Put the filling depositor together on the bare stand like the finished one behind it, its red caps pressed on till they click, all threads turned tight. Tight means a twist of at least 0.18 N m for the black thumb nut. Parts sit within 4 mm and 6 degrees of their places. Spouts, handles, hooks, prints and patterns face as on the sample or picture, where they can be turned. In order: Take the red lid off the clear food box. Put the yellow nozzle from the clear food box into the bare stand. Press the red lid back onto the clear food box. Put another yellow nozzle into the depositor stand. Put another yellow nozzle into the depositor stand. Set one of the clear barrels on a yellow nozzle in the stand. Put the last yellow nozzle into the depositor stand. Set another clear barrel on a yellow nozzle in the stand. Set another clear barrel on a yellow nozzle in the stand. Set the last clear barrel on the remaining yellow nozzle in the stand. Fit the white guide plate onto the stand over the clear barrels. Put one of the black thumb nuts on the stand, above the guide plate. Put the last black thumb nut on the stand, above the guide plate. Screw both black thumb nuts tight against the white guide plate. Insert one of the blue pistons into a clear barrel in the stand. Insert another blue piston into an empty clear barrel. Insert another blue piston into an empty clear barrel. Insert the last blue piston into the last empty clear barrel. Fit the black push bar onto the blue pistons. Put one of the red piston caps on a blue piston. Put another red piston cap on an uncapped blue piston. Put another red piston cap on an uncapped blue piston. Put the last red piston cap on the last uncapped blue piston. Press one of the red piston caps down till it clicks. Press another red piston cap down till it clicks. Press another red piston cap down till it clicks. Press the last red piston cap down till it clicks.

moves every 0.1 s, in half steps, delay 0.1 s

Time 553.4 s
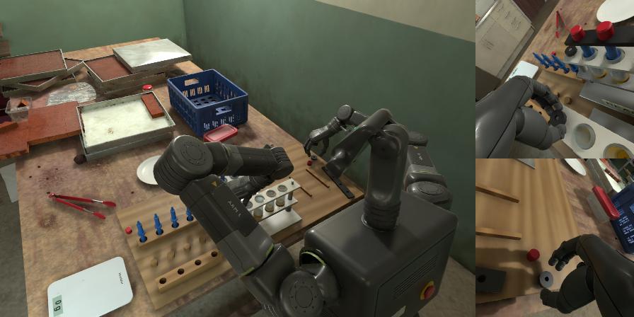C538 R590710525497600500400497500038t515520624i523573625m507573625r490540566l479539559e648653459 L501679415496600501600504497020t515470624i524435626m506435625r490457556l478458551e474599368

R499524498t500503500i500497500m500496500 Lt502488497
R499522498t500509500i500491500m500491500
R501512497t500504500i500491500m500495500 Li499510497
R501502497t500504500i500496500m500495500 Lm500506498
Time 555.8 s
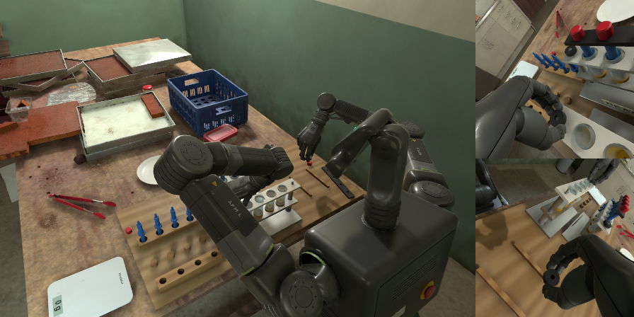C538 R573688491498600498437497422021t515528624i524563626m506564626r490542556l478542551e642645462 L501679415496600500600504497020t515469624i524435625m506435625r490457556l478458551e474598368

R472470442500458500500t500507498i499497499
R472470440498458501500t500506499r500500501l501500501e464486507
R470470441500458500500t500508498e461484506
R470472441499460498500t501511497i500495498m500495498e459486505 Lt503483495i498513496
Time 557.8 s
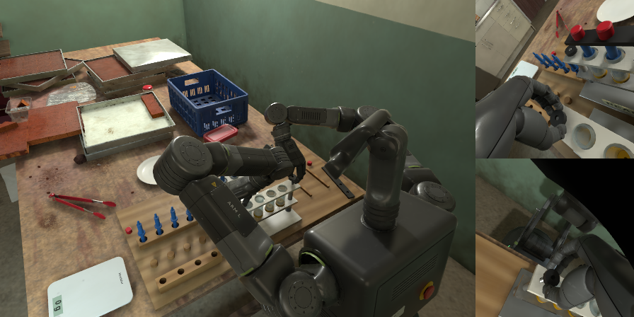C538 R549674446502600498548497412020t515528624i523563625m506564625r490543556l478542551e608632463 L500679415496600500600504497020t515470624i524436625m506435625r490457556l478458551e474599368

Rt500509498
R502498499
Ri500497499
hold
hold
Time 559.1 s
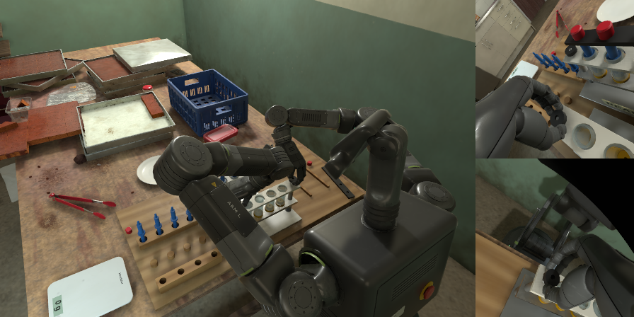C538 R550676446502600498547497412021t515528624i524563625m506564625r490543556l478542551e609634463 L500679415496600500600504497020t515470624i524436625m506435625r490457556l478458551e474599368

hold
R501500497
hold
Rt501510498i499496499
hold
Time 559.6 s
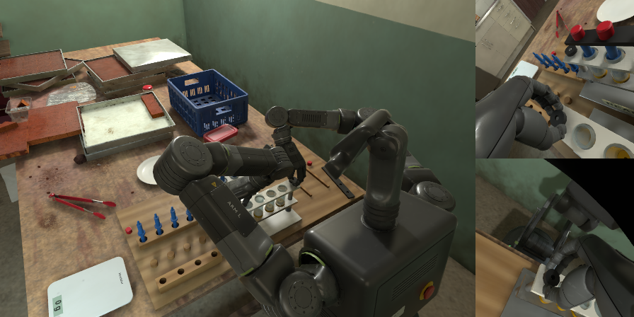C538 R550677446502600497547497412021t515528624i524563625m506564625r490543556l478542551e609634463 L500679415496600500600504497020t515470624i524436625m506435625r490457556l478458551e474599368

Lt501485496i497512496m501507498
R500502500
R500504500
R502506499t501509498
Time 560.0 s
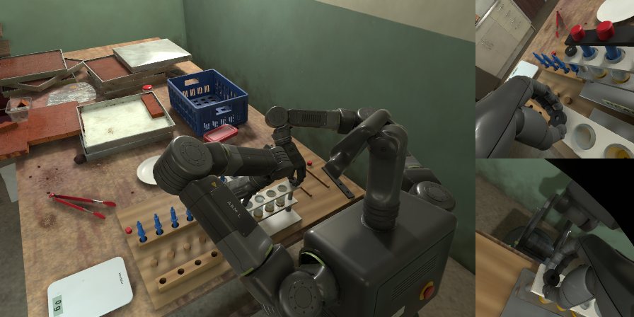C538 R550677446502600497547497412021t515528625i524563625m506564625r490543556l478542551e609634463 L500679415496600500600504497020t515470624i524435625m506435625r490457556l478458551e474599368

R501504497t500508498
hold
Ri499497499m500496498 Lt501486496i498511497m500506498
hold
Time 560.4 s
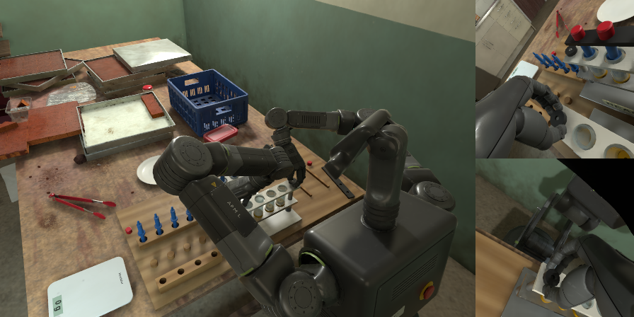C538 R550679446502600497547497412021t515528625i524563625m506564625r490543556l478542551e609635463 L500679415496600500600504497020t515470624i524435625m507435625r490457556l478458551e474599368

hold
R501498497503508503500t500504499i500498499m500497499 L498500496500508496500t501493498i499506498m500503499
R502500495506520504500t500499500i500499500m500499500 L497500497499522492500t500501500i500501500m500501500
R500500496505556502500i500501500m500501500e548496505 L497500497498556495500t499500500i500500499m501500500e464502457
R499500498503590501500i500501500 L498500496499590498500t499499500i499500500m500499500
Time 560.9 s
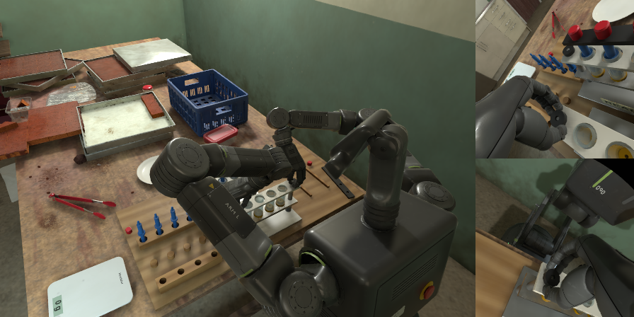C538 R550679446501600499542499409022t514527625i523564625m506565625r490543556l478542551e611635463 L500679415499600500600501491022t515472624i524435625m506435625r490457556l478458551e472599366

R500498500500612500500e597498501 L501500497500612500500e439516411
R501500497498616501500m500499500 L501500497500616500500i500501500
R499498498500614500500e604492489 L499500498500616500500m500500501e434544391
R500498500501612502500i500499500 L499500498500614500500t500498500
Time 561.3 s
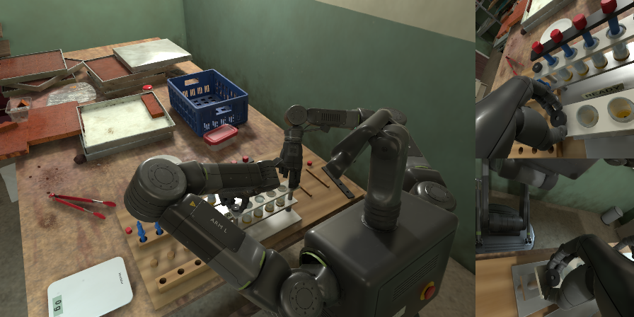C538 R550679446501600500475500403024t514526625i524565625m506566625r490543556l478542551e628634464 L500679415500600500571500430023t515472625i523434625m506434625r490457556l478458551e461602350

R500496500501604502500e585480480 L501500497502606499500t500497499m501501500e460542404
R500498500499598503500m500498500 L501500497502596499500e475530424
R500498500498588501500e552466479 L499500498500588500500t500497499i499502500
R500496500499584503500e540440476 L499500498500582500500
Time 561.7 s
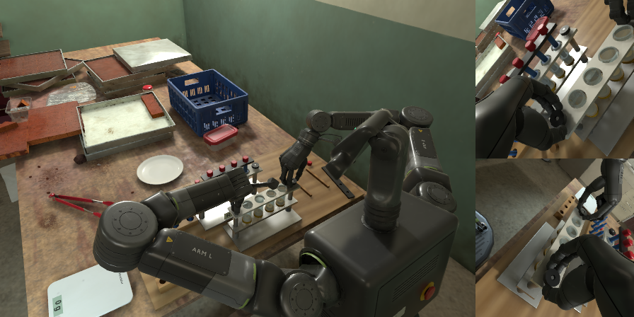C538 R550679446501600500417501444024t515526625i524564625m506566626r490543556l478542551e645631460 L500679414500600500507500400023t515471624i524434625m507434625r490457556l478458551e452610332

R502496499500578500500t500501500i499499500e524428474 L502500499500578500500e480548485
R502496499500576500500m499498499 L501498497500578500500t500496500i500503500
R500498500500578500500 L499500498500580500500m500502499
R502498499500580500500 L502500499500580500500t500496499i500503499
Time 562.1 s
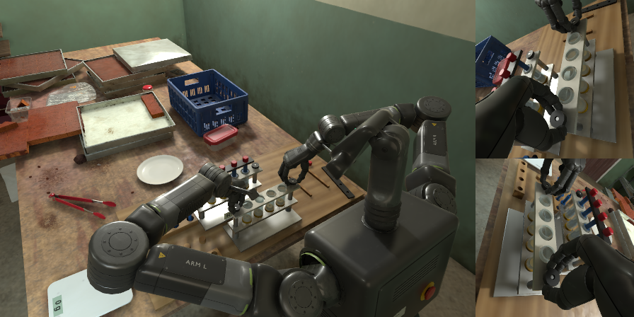C538 R550679446500600500400500502024t515526625i523565626m506566626r490543556l478542551e650617455 L500679414500600500448500415023t515471624i524434626m507434625r490457556l478458551e448620328

R502498499500584500500i500498500m500498499e468460497 L502500499500582500500i499503499
R502498499500588500500 L501500497500588500500m500503500
R502498499500594500500 L501498497500594500500t500495499
R502498499500602500500m501497499e406458504 L503500497500604500500i499503499e510520583
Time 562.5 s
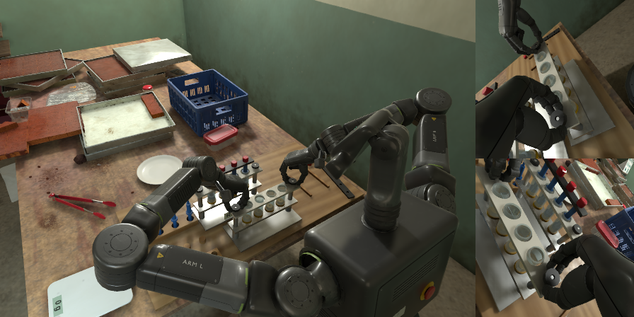C538 R550679446500600500413501550024t515527625i524565626m506566626r490543556l478542551e645612455 L500679415500600500414500449022t515472624i524435626m507434625r490457556l478458551e447625334

R502498499500610500500 L504500498501610502500m500503499
R502498499500616500500e373454489 L503498497501616502500e532506602
R502498499500618500500i499498499 L501498497501618502500t500494499
R502496499502618499500i499498499 L501498497500618500500e545500596
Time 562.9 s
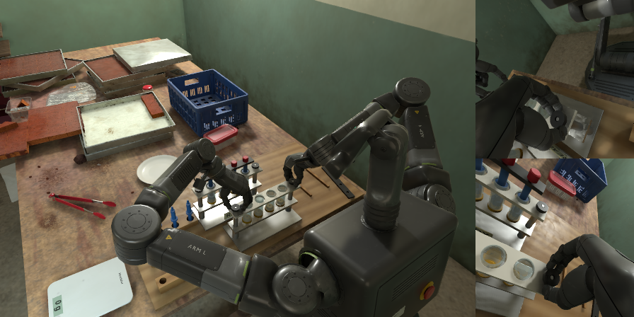C538 R550679446500600499468501595023t515526625i524564626m507565625r490543556l478542551e625604455 L500679414500600500402500520022t515472624i523435625m506435625r490457556l478458551e451629351

R503498497502608499500 L502498499498608501500t500493498
R503496497502572499500m499498499 L504498498499572503500
R503498497500530500500t500502499 L503498497499530503500t500492498m500502499
hold
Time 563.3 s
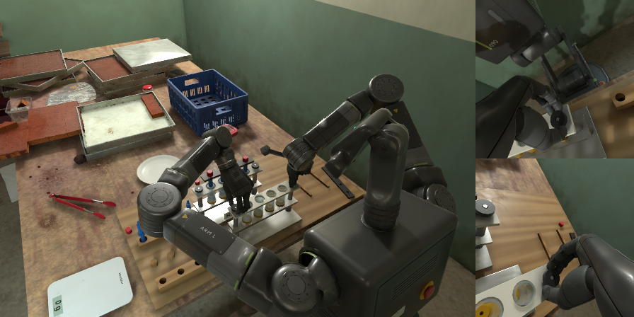C538 R550679446500600500537500593023t515526625i523564625m506565625r490543556l478542551e606601452 L500679415501600500438501579022t515472624i523435625m506435625r490457556l478458551e459629367

Rt500503499 L503498497500500500500i500502499
Ri500498499 Lt500491498
Rt500495500i500506499m500506499r500499501l500499501 Lt499498499i500495500m500495500
Ri500507499m500507499r500500503l500500503 Lt499500499i500493500m500493500r500500503l500501501
Rt500495500i500507500m501507500r500499504l500499503 Lt500501499i500493500m500492500r500501504l501502505
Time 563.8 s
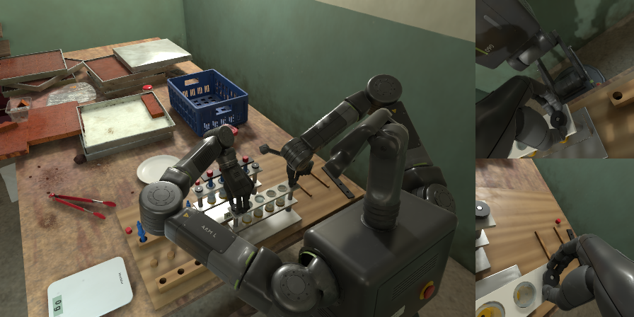C538 R550679446500600500539500592025t515526624i523566625m506566625r490543556l478541551e606601452 L500679415500600499440501580023t515473624i523435625m506434625r490457556l478458551e459629367

Rt500498500i500503501m500503501r500499503l501498505 Li500497500m500497500r500502507l500502504
R500498500m500500501r500497504l501498504 Lt500500499r500501504l501502506
Rt500501500r500498504l500500503 L500498500t500501500r500500503
R500496500500492500500r500498503l500500502 L500496500500492500500r500500502l501500504
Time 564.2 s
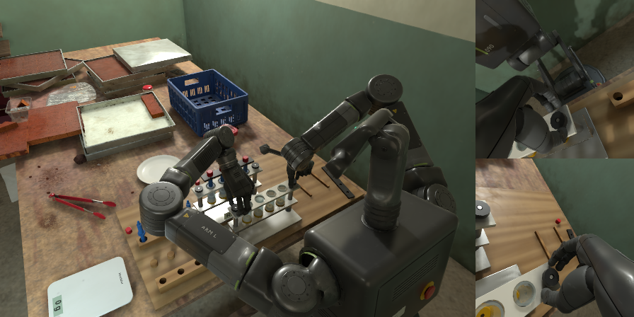C538 R550679446500600500539500592036t515521624i523572625m506572625r490541561l478539556e606601452 L500679414500600499440501580032t515475624i523428625m506428625r490459562l478461556e459629367

R502494499500476500500r500500502l500500502 L502492499500476500500t500502500r500500502l500500502
R502492499500446500500r500500502e544496505 L502492499501446502500t500502501e480494465
R502496499500414500500l501500501e577502512 L502494499501412502500r500501501e468492438
R502496499500390500500 L499496498502390499500
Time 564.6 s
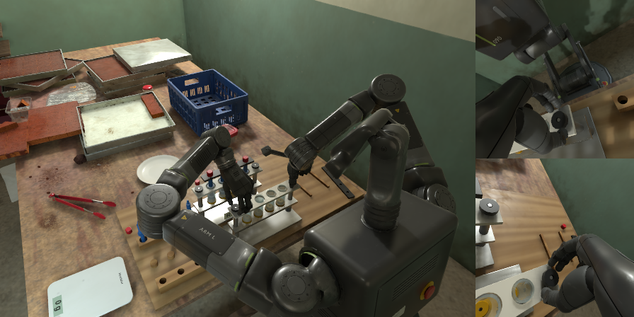C538 R550678446500600500523500597034t515522624i523572625m506571625r490540565l478539559e610601452 L500678414500600499427501569034t515477624i523428625m506428625r490459565l478461559e457629364

R501498497501382502500e626532519 L501498497502382499500r500501501e460496400
R501498497501382502500 L502498499502382499500
R504498498500384500500e624548504 L502498499500384500500e477482403
R503498501500392500500e602536494 L500496500502390499500
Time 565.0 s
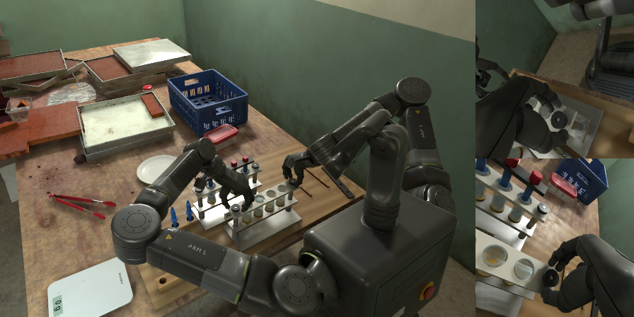C538 R550678446500600500448500586034t515522624i523572625m506571625r490540565l479539559e632606455 L500678414499600500400499498035t515478625i523428625m506428625r490460566l478461559e449628346

R502498499499404503500 L500496500502404499500
R500496500499414503500 L502496499502414499500
R500498500498418501500 L501500497499418498500e508456459
R498498501501422502500 L502498499502422499500
